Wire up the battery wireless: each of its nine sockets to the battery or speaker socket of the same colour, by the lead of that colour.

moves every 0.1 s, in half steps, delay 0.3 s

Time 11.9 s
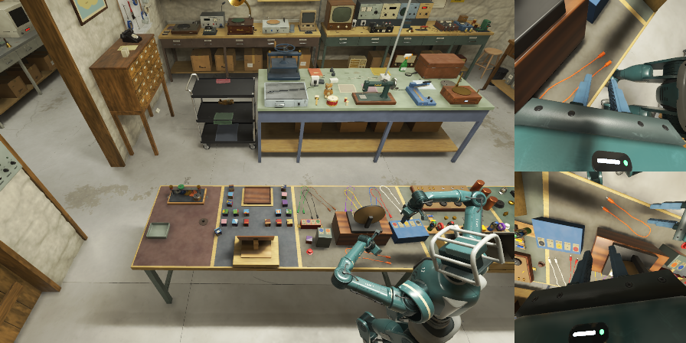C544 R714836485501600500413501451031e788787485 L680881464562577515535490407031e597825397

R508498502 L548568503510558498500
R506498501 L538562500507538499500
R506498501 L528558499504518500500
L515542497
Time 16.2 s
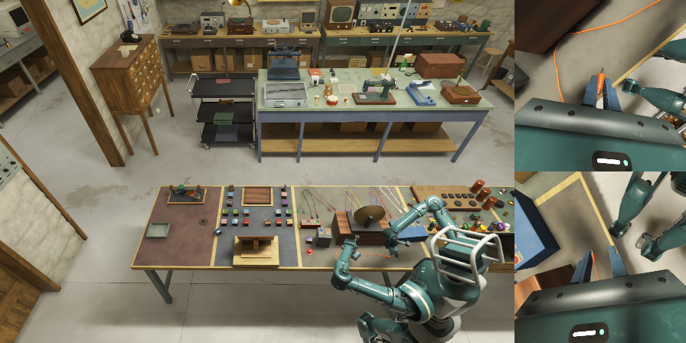C544 R708888461550587493478504403031e743809493 L642904467528594518563496423011e596825394

R501554519e488528496 L486498502501494503500
R510536507
R508518502
R504508500
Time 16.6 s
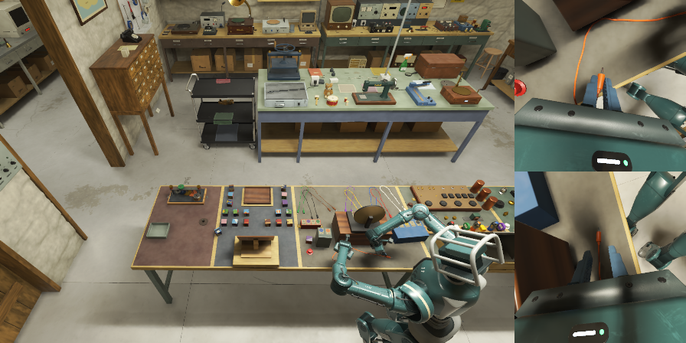C544 R698903472558581496493499400031e731823490 L630903468520595524578500437011e594823389

hold
hold
R513510500
R530522500500498500497
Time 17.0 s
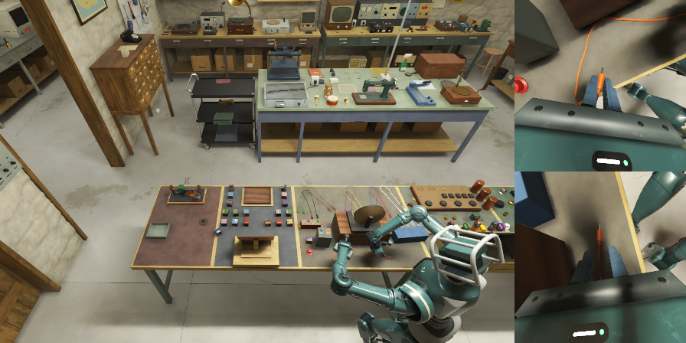C544 R700909473558582496494500400031e731826491 L630902468519595525578500438011e594823389

R544532498
R547538495e537532519 Le500498500
R537534494e535536516
R522526496e520524508
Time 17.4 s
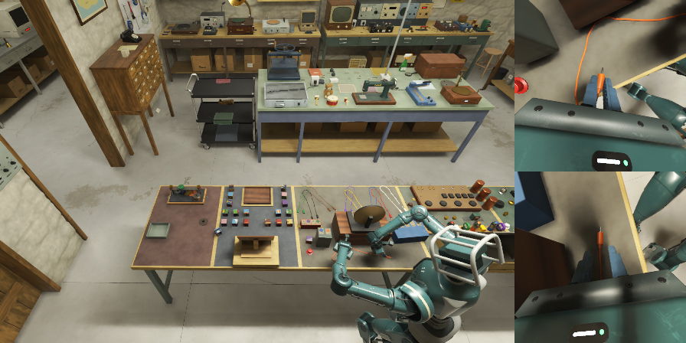C544 R703911473558582497494500400028e733826492 L630903468519595525578500438011e594823389

R510518498e502508501
R503516499e498510499
R498510499e496506498
R500510500
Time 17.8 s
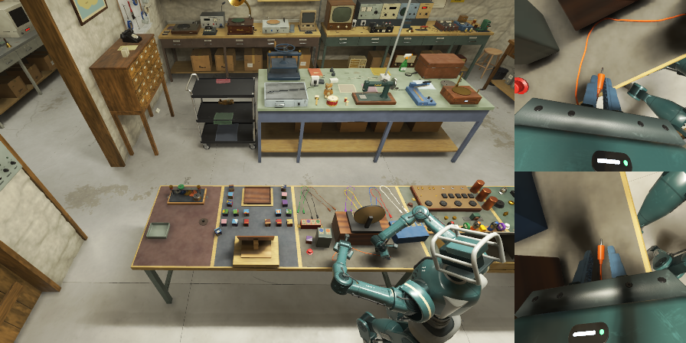C544 R711918472557582497494500400028e739832494 L630902468519595525578501438011e595822389

R500512500499500502472
hold
hold
hold
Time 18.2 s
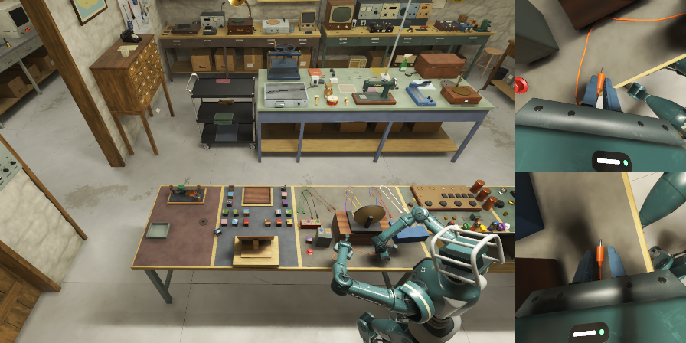C544 R711920472558582497494500400028e738833494 L630902468519595525578501438011e594823389

hold
hold
hold
hold
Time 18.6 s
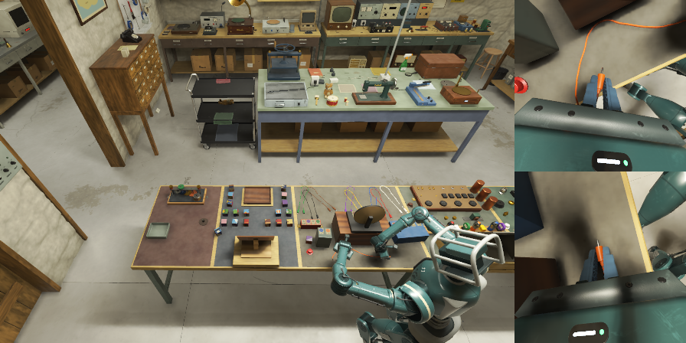C544 R711920471558582496494499400012e738833494 L630903467519595525578500438011e594823389

R501490503 L504484502501492498500
R499464502 L510466503502480496500
R494424499500502504500 L517438502503466495500
R491396495500502509500 L521414502503456490500
R491386495501500516500 L525400504503450490500e503454481
R490382493501500521500 L528394503503448490500e507448486
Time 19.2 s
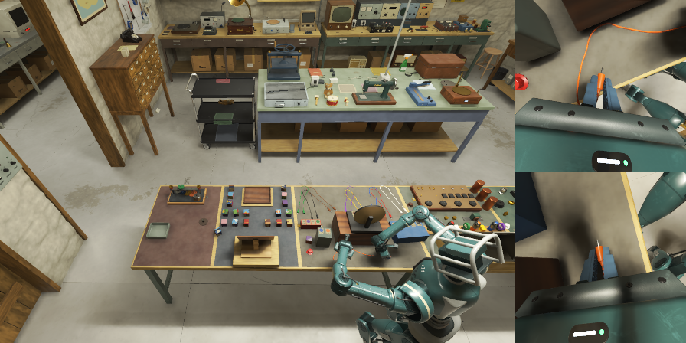C544 R711916472557582496494500400012e739831495 L631899468518595527582500443011e594822388

R489382490500500527500 L529392504503448490500e510446489
R486382488499500533500 L528392503503446490500e514446494
R481382485498500542500e578436493 L528392503503446490500e519444499
R478384482499500549500e586444491 L528392503503446490500e522442500
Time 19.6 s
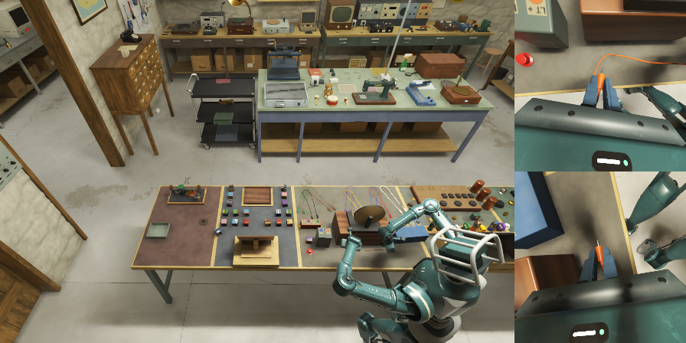C544 R709892471547588497494500400012e748815497 L636878468514593535597495476011e595812384

R476386481499500554500e587458489 L526396502505448491500e525442504
R478392482499500549500e578472489 L523406503505452491500e527446505
R482408486499500540500e560482488 L517426502502460492500
R487434491501500528500e541486490 L511450501501472494500
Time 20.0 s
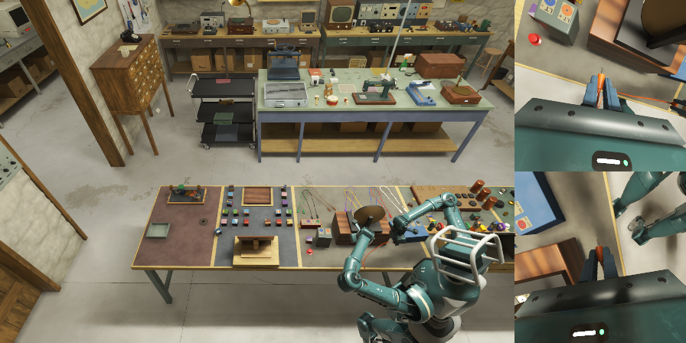C544 R705866467517599497495498400012e765801495 L642854469505591541598487516011e599800383

R491460495501500516500 L506470501502482496500
R494478499498500508500 L504486500501490498500
L502494501
hold
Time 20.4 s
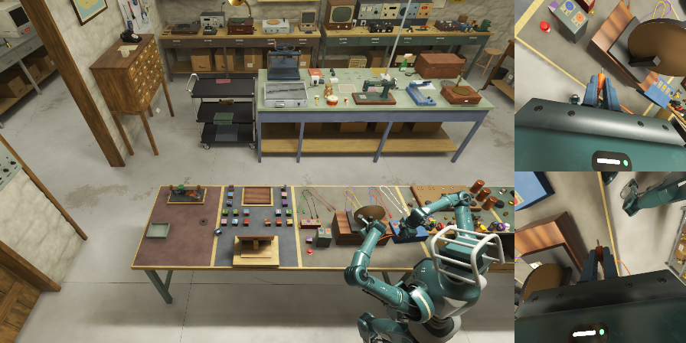C544 R702846464486599498496497400012e779796492 L646837469497590544588481544011e604790384

hold
hold
hold
hold
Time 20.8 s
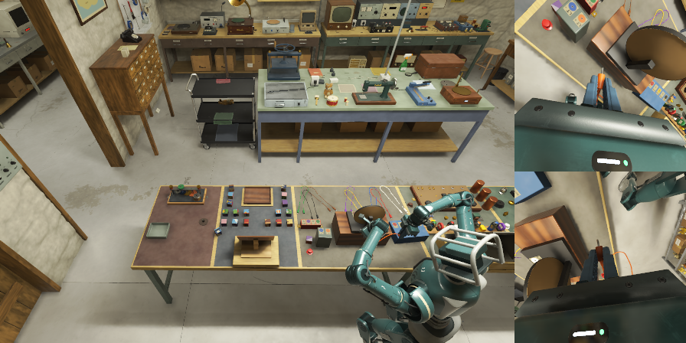C544 R701843464483598497496496400012e780796492 L647835469496590544586480547011e605789384

R501500498
hold
hold
hold
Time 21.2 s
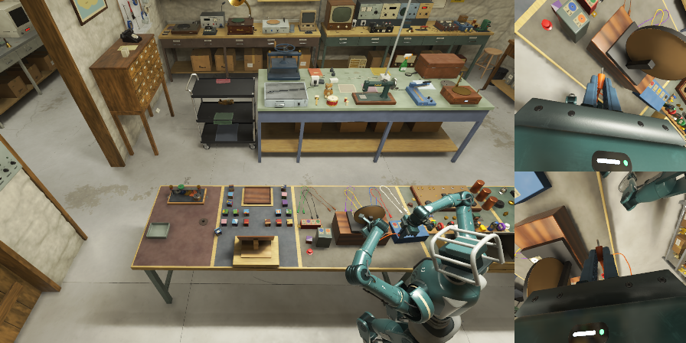C544 R701844464483598497496496400012e780796492 L647835469496590544586480547011e605789384

hold
B501501503
B506505512
B513509523
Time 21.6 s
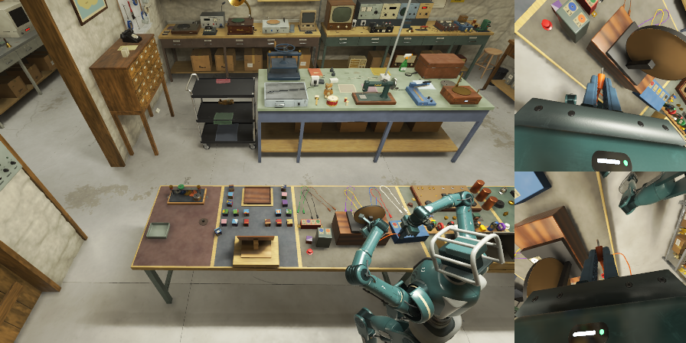C544 R701844464483598497496496400012e780796492 L647835469496590544586480547011e605789384

B519513534
B524517544
B529522553
B532525560
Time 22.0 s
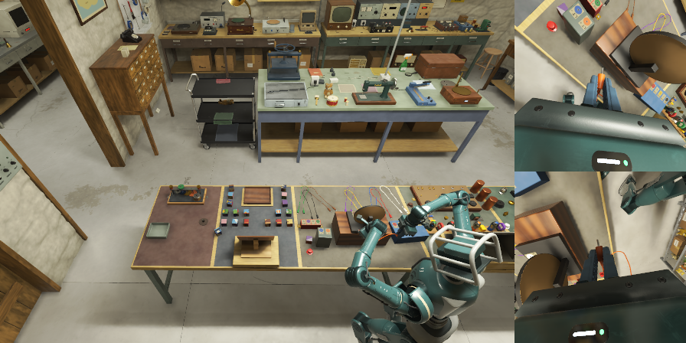C544 R696843464483598497499496400012e773796495 L641835467494590544584481550011e602789381

B536527567
B538529572
R500500500502500501500 B540531576
L498500499 B541532577
